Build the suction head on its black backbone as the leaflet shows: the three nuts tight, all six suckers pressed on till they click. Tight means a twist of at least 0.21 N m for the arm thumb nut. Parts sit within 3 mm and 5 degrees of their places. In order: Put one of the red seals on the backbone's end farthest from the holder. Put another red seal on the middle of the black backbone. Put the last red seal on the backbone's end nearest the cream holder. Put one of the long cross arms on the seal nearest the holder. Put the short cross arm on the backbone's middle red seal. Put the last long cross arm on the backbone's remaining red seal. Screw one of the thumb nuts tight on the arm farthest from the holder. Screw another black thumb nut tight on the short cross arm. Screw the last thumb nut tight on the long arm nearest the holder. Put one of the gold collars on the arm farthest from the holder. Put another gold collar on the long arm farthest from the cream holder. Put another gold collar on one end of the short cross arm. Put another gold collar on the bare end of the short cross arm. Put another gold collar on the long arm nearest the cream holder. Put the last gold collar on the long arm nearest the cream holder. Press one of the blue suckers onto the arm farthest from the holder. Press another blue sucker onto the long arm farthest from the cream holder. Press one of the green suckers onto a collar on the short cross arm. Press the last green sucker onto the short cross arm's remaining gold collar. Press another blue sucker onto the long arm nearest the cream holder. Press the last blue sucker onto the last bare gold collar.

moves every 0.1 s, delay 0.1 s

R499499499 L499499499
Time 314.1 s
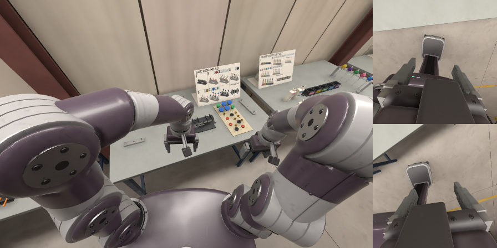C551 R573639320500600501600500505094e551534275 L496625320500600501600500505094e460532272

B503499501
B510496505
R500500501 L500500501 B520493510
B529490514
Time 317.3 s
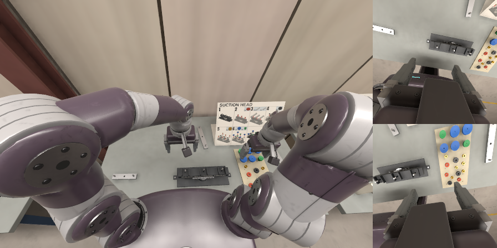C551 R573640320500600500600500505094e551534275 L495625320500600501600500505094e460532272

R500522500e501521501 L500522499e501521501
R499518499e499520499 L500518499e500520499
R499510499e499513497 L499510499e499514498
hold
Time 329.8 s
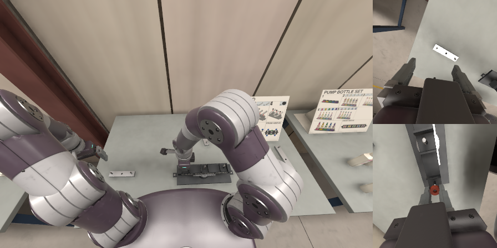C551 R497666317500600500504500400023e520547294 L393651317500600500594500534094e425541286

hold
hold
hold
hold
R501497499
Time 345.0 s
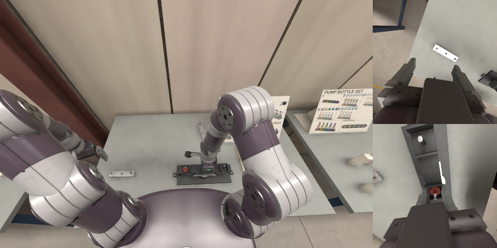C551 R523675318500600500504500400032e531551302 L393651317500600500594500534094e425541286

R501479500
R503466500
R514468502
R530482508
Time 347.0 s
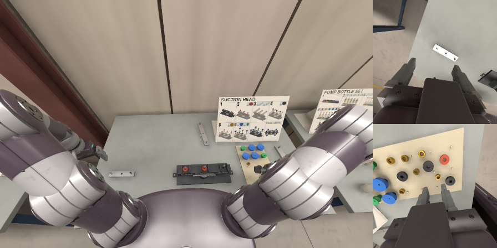C551 R602681300499600501504501400032e589558288 L392651317501600500594500534094e425541286

R529515482
R515514490
R505510496
R501505498
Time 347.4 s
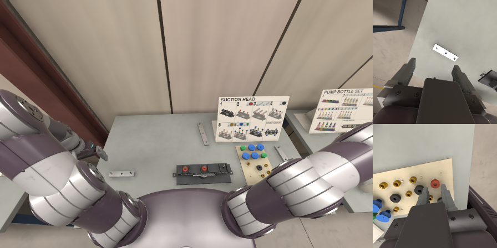C551 R612688294499600500504500400032e596563286 L392651317500600500594500534094e425541286

hold
R500499499
hold
R500502500
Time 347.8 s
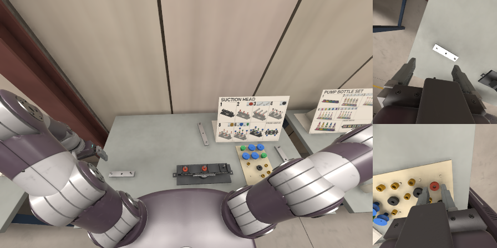C551 R612688294500600500504500400032e596564286 L392651317500600500594500534094e425541286

R501506500
R501510500
R500511500
R500508500
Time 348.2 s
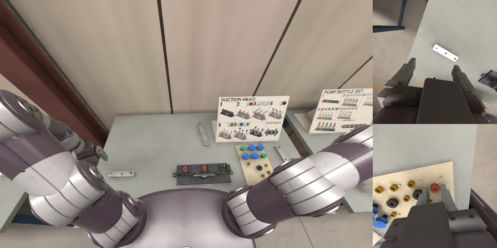C551 R613691294500600500504500400032e599567287 L392651317500600500594500534094e425541286

hold
hold
R499499499501500499485
hold
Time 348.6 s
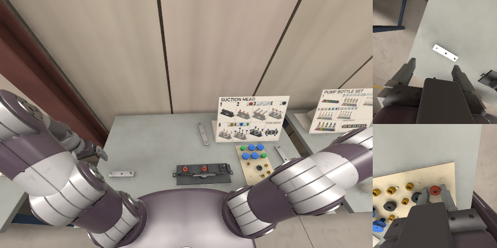C551 R613693294500600500504500400032e599568287 L392651317500600500594500534094e425541286

R500499500500500500500
hold
hold
R499500499500500500490
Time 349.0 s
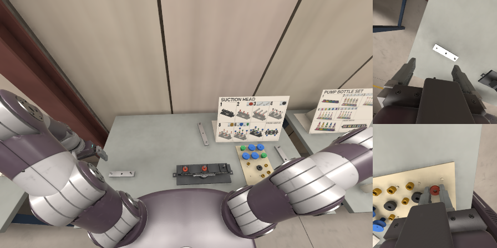C551 R613693294500600500504500400024e599568287 L392651317500600500594500534094e425541286

hold
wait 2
R500494500
R499487500
R493481504
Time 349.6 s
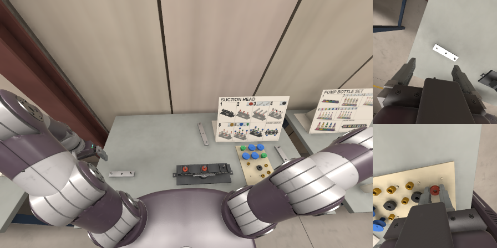C551 R612690294500600500504500400024e597565287 L392651317500600500594500534094e425541286

R485477509
R474478516
R464481521
R460483524500500501500
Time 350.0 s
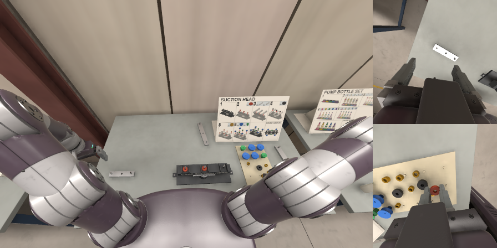C551 R602681300501600500504500400024e587557290 L392651317500600500594500534094e425541286

R459484525
R459484525
R459484525
R459483525
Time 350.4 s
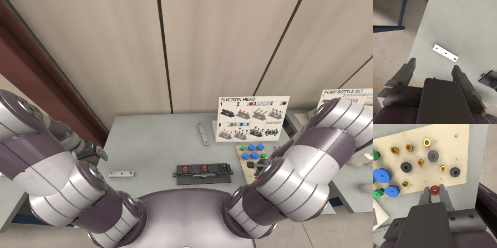C551 R587675310501600500504500400024e572550296 L392651317500600500594500534094e425541286

R459483524
R459484524
R459484523
R458483514
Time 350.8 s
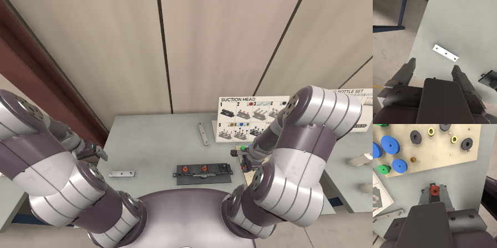C551 R569668320501600500504500400024e558546297 L393651317500600500594500534094e425541286

R458484504
R461486495
R467489490
R480497492
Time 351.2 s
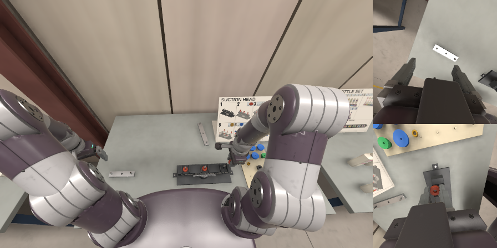C551 R552662321501600501504501400024e549541290 L393651317500600500594500534094e425541286

R491504496
R498505499499500501500
hold
hold
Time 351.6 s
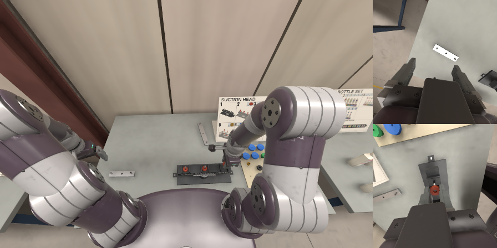C551 R548663319500600500504500400024e548542292 L393651317500600500594500534094e425541285

R500499499
hold
R501501499
R501504499
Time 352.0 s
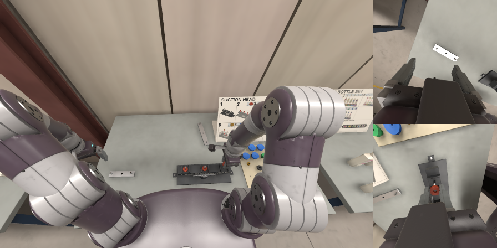C551 R548663319500600500504500400024e548542292 L393651317500600500594500534094e425541286

R501505500
R501505500
R500505499
R500505499
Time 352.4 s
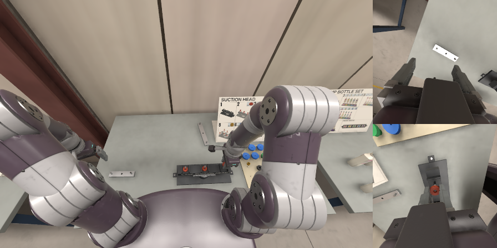C551 R548665319500600499504500400024e548543294 L393651317500600500594500534094e425541286

R501505499
R501505499
R500506499
R500505499
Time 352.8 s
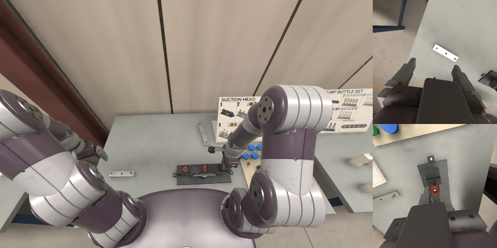C551 R548668319500600500504500400024e548545297 L393651317500600500594500534094e425541286

R500505499
R500505499
R500505499
R500505499
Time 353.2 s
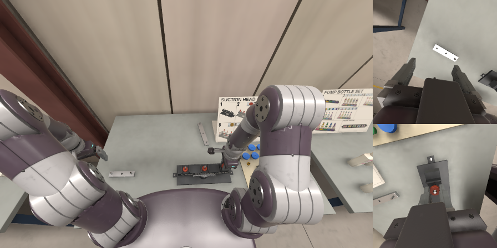C551 R548670319500600500504500400024e548546299 L393651317500600500594500534094e425541286

R500505499
R500505499
R500506499
R500506499
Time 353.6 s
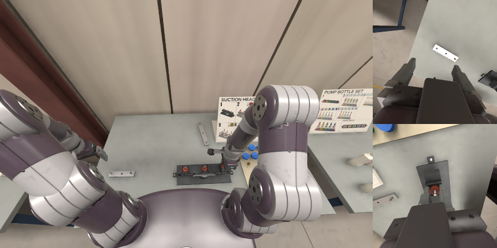C551 R548672319500600500504500400024e548548301 L393651317500600500594500534094e425541286

R500505499
R500504499
hold
hold
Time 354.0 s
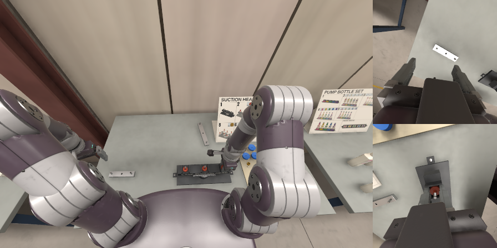C551 R548674319500600500504500400024e548550303 L393651317500600500594500534094e425541286

hold
R500500499500500500514
R500500499500500500508
hold
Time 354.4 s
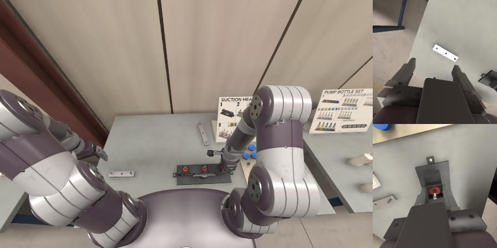C551 R548675319500600500504500400032e548550303 L393651317500600500594500534094e425541286

hold
R501496500
R501491500
R501481499
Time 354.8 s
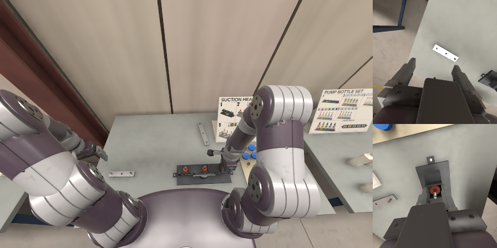C551 R548673319500600500504500400032e548548301 L393651317500600500594500534094e425541285

R501469499
R510470502500496500500
R525483506500488500500
R538496510500482500500
